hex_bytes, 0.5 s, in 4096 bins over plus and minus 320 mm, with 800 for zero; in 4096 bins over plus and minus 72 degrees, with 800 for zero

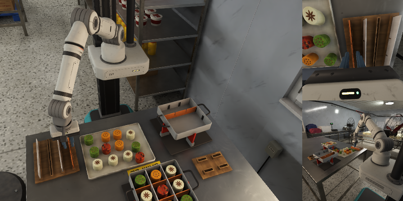R -300 866 638, 0 100 -1, -92 0 -38, 21. Base. Camera 933, 5 67 74, 100 -8 0

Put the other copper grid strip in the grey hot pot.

7FD7FE8C4800800800D01800800800
